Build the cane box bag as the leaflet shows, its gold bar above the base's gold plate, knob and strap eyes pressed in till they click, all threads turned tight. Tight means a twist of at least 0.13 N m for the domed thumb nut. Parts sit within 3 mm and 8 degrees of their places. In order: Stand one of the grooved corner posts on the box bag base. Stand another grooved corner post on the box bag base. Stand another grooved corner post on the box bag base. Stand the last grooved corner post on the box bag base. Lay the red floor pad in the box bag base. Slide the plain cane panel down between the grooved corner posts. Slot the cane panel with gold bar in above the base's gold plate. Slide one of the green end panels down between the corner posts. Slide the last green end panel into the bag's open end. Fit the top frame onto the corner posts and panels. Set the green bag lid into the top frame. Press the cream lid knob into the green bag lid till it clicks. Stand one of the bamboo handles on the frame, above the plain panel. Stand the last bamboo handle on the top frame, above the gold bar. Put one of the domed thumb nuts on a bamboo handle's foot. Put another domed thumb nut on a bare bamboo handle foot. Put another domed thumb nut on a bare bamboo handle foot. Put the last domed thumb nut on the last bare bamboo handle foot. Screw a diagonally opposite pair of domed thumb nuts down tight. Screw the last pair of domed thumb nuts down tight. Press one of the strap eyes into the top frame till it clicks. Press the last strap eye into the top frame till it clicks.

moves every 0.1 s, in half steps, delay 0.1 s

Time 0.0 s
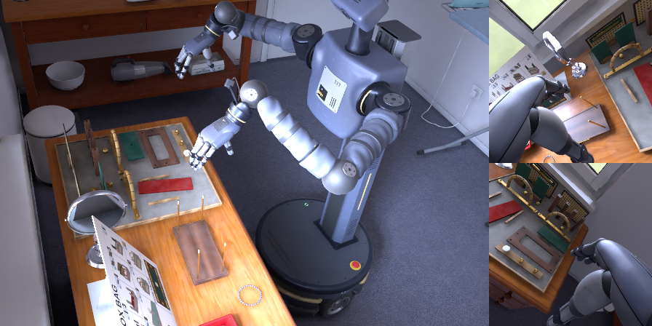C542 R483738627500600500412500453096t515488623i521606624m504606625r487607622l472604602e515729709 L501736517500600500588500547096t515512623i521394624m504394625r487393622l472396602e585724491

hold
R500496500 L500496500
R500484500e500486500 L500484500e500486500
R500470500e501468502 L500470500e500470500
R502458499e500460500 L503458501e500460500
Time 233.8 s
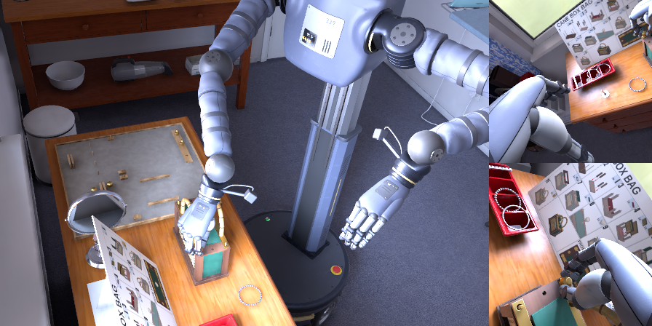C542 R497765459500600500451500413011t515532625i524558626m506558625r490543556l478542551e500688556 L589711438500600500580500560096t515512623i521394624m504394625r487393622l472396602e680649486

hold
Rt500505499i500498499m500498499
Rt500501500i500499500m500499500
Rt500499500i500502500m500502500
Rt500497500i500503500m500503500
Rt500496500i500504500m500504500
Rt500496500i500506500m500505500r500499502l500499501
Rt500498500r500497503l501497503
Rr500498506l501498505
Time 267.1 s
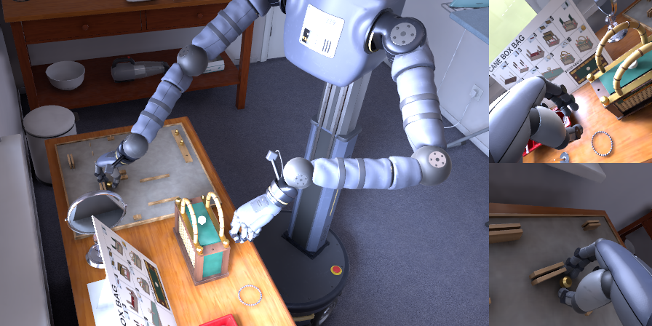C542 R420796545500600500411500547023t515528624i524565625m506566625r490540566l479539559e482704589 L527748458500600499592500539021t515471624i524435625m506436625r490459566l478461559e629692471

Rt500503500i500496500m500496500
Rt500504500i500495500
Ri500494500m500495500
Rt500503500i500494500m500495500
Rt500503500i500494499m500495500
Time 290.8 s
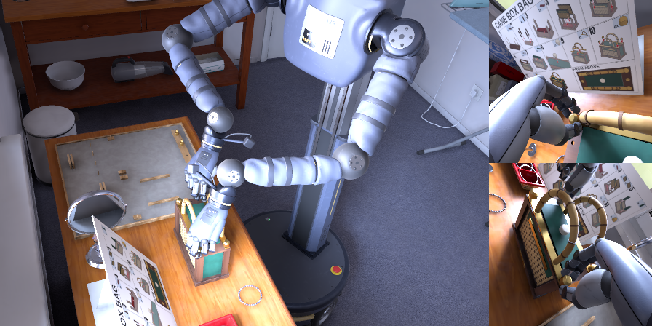C542 R497765509500600500457500410012t515534625i524561626m506560625r490540566l479539559e469693599 L497765459500600500551500586011t515467625i524442626m506439626r490460566l479461559e590712494

R501500502500508500500t501506498i499494499m500499499r500500499 L501500502499508498500t501494498i499503499m500506499r500500499l500500499
R500500500500540500500t501509497i499493499m499497498r500500497l501500497e519520483 L502502499500546500500t501492497i499504498m500507498r500500497l500500497
R500500500500572500500 L502502499502584499500
R502500499500578500500t502509498r500500497 L504500498500594500500t501491497i499505498r500500497l501500497
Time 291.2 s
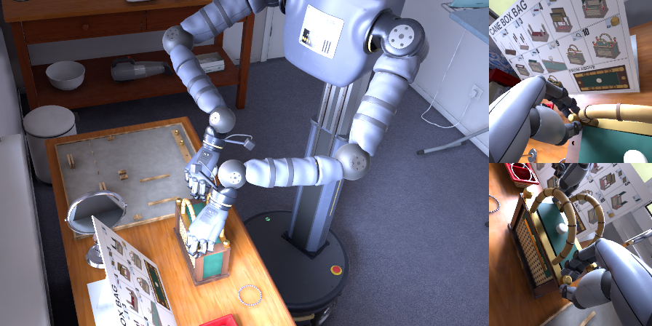C542 R497765509500600500440500420010t514535624i524559626m506559625r490540564l479539558e474698596 L497765459500600500569500572009t516465624i524442625m506440626r490460564l479461557e595710490

R502500499501572502500t502510497i498494498m500497499r500500497l500500497e544532460 L504500498501588502500t500490497m500506497r500500497
R500500500501566502500t503511497i498494498m500496499 L502500499501582502500t499489497i498506498m500507497l501499498
R500500500500560500500i498493498r500500497l500501498 L500500500500580500500r500500497l500500498
R500500500500556500500r500501497l501501498 L501500497500578500500l500500498
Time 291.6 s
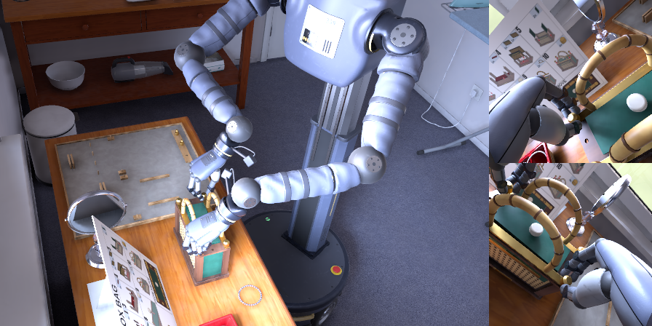C542 R498765509500600500407500462009t514535624i524559626m506558625r490540561l479539554e483705588 L498765459501600500599499515009t516465624i524442625m506440625r491460561l479460554e596703483

R500500500500566500500t502508498i499495498m500498499l500501498e545518457 L501500497503572501500r499500497l500500498
R500500500500584500500r500501498 L499500498503562501500
R500500500503574501500l500501499 L499498498501546502500
R501500502503536501500m500499499r499501499 Lr500499499l500499499
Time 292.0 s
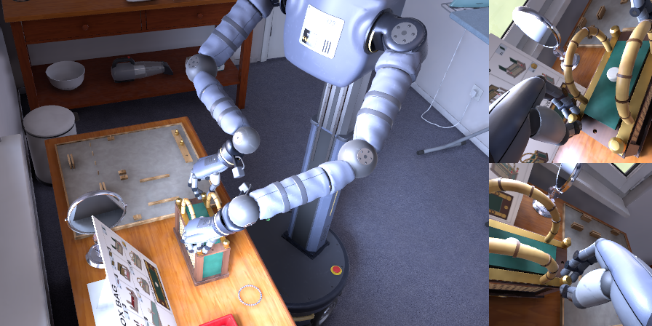C542 R498765509500600499401500516009t514535624i524559626m506558625r490541558l479540552e494709578 L498765459500600500594500466009t516466625i523442625m507441625r490460558l479460552e586698483

L500498500500506500500
R499500503500500500500
Rt502509497i499494498m500498499r500501499l500501499 Lt498490497i499505499m499505498r500498499l500499499
Rt501505499i499497500m500499500 Lt499495498i500502499m500503499r500499500
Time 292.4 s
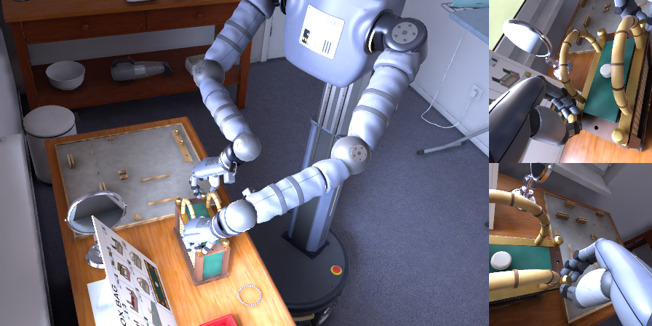C542 R498765509500600500403500525009t515535624i524559625m506559624r490542557l478541552e495709578 L498765459500600500592500461009t516465625i523442625m506440625r490459557l478459551e585698483

Rt499500500i500501500m500501500r500499500l500499500 L500500500500498500500t501500500i500500499m501500500r500501500l500501500
R498500501500476500500t500498500i500502500m500502500r500499501l500499501 L499500498500486500500t500501500i500499500m500499500l500501501
R498500501500436500500t500497500i500503500m500503500e450484536 L500500500499466498500t500503500i500497500m500497500
R498500501500418500500t500497500i500504500m500504500 L501500502499446498500t499503500i500496500m500496500
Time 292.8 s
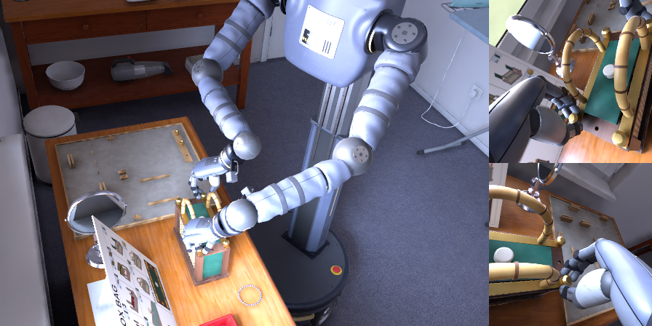C542 R497765509500600500400500503014t514532625i524562626m506561625r490541557l478541552e490707581 L498765459501600500596500472014t517468625i524440625m506438626r490460557l478460552e589699483

R501500502500428500500t500497500i500504500m500504500 L501502502500434500500t499504500i500496500m500496500r500500502l501500502
R503498501499440498500t500498500m500501500 L501500502500430500500m500498500r500500504l501500503
R502498499499442498500m500501501r500500503l501499502e458474533 L499500503500426500500r500501504l500501502
R500500500500440500500i499500500r500499504l501499504 L499500503501422502500t499500500r500499504l500501505
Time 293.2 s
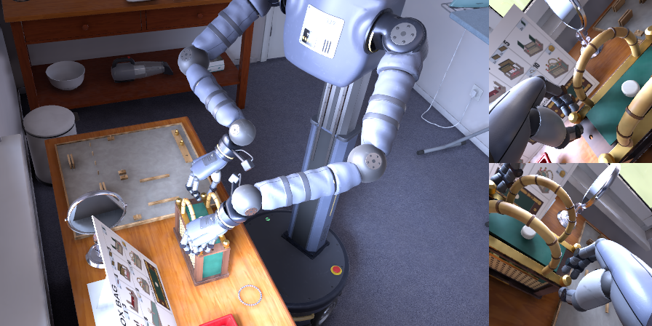C542 R498765509500600500411500455020t514529625i524565626m506564625r490541558l478541553e480703589 L498765459501600500597499524021t516471625i524436625m507435626r490460561l478460554e597704482

R498500501500438500500l500499503 L499500503501420502500r500500504
R499500503499428498500r500500502e456464539 L499500503500410500500r500499503l501500504
R498498501499418498500t501500500r500500502l500500502 L496500502499402498500r500500502
R498498501499440498500r500500502 L498500501497430499500r500500502
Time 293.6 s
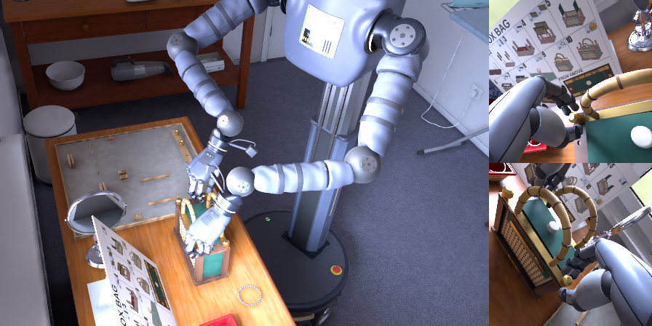C542 R497765509499600501447500415020t514529625i523564626m506564626r490540562l478540556e471695597 L498765459499600501562500578021t515471625i524436625m507435626r490460565l479461559e593710491

R500500500i501500500r500500502 L500500500497470499500
Rr500500502l501500502
Rr500500502
Rr500500502
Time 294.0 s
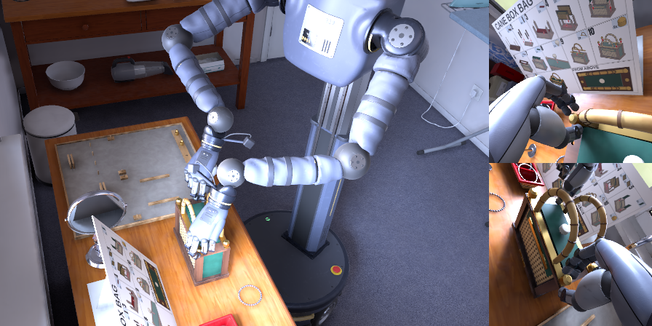C542 R498765509500600500456500410021t515529625i524565626m506564626r490540565l479540558e470694599 L498765459499600500551500586021t515471625i524436625m507435626r490460566l479461559e591711493

Rl500500501
Rt500506500i500494500m501495500 Lt500494500i500505500m500506500
R500500500500498500500 L499500503502498499500
Rt500506500i500493500m500494500 Lt500494500i500506500m500506500
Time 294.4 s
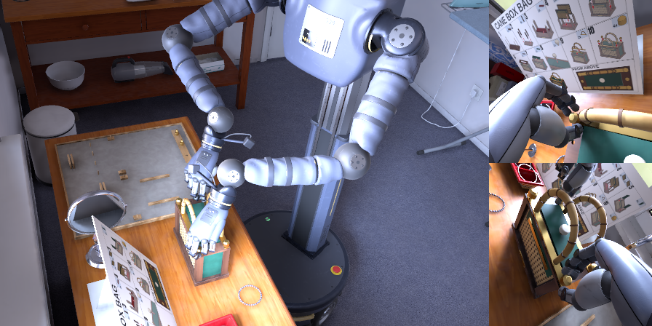C542 R497765509500600500456500410013t515533625i524561626m507561626r490540566l479539559e470694599 L497765459500600500551500586013t515467625i524439626m507439626r490460566l479461559e591711493

R500500500500498500500i499499499 Lt500499500m500501499
Rt501506498i499496498m500498498 Lt500495498i499502499m499504498
Rt501510496i499495498m500497497r500500497l500500498 Lt501490496i499504498m499506497r500500497l500500498
R501500502500516500500t501513495i499493498m500495497l501500497 L500500500500518500500t501491497m500505498
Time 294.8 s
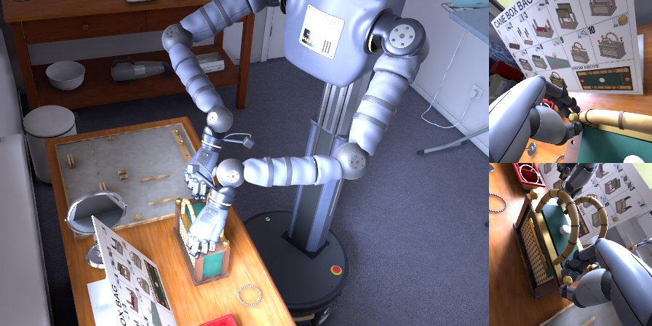C542 R497765509500600500457500410010t515534625i524560626m506560625r490540565l478540559e470693599 L497765459500600501551499586011t515466624i524440625m506440626r490460565l479461559e590711493

R500498500500552500500t501512496r500500497e525526478 L500500500500560500500r500500497l500500497
R502498499500576500500i498493498r500500497l501501498 L502498499500590500500i499503499r500500497
R503498497499576503500t502511497r500500497l500500498 L504498498501590502500t500491497m500505498l501499498
R502498499501568502500r500500497l500500498e541530459 L502500499501582502500t499490497i499505499r500500497l501499498
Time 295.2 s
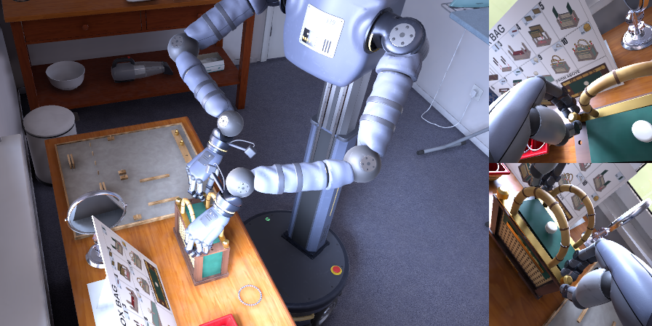C542 R497765509500600500421500439010t514535624i524559626m507560625r490540561l479540555e477701593 L498765459501600500588499547009t517465624i524440625m506440625r491460561l479460556e597707485

R500498500500562500500 L500500500501578502500i499506498m500506498r500500497l500499498
R500498500500558500500r500501497l500501498 L500498500501576502500l500500498
R500498500500556500500 L500498500500574500500r499499497l500500498
R500498500501566502500e547518458 L500498500500570500500t498490497l500499498
